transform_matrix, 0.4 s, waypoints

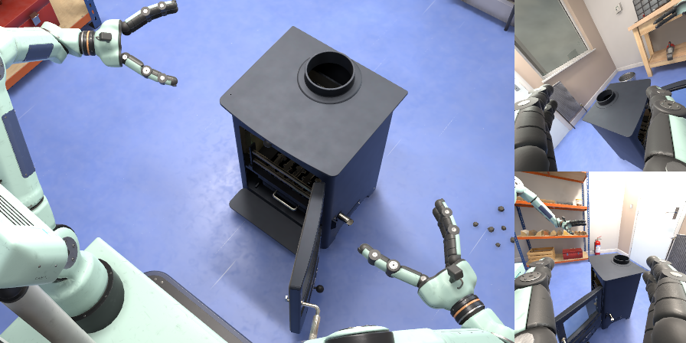R 545 -358 805, 36 93 -7, 93 -37 -3, 152, tips 0 -92 177, 15 90 178, -15 90 178. L 613 359 813, 65 -75 -9, -71 -56 -43, 152, tips 0 92 177, 15 -91 178, -15 -91 178. Camera -24 -517 2017, 35 35 -87, 63 -77 -5
right matrix: 0.050 0.930 0.365 0.545 0.055 -0.367 0.928 -0.358 0.997 -0.026 -0.070 0.805; gripper: 0.152; thumb: 0.000 -0.092 0.177; index: 0.015 0.090 0.178; middle: -0.015 0.090 0.178
left matrix: -0.274 -0.706 0.653 0.613 -0.351 -0.559 -0.752 0.359 0.896 -0.435 -0.094 0.813; gripper: 0.152; thumb: 0.000 0.092 0.177; index: 0.015 -0.091 0.178; middle: -0.015 -0.091 0.178

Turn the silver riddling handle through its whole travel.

right matrix: 0.050 0.930 0.365 0.545 0.055 -0.367 0.928 -0.358 0.997 -0.026 -0.070 0.795
left matrix: -0.274 -0.706 0.653 0.613 -0.351 -0.559 -0.752 0.359 0.896 -0.435 -0.094 0.802
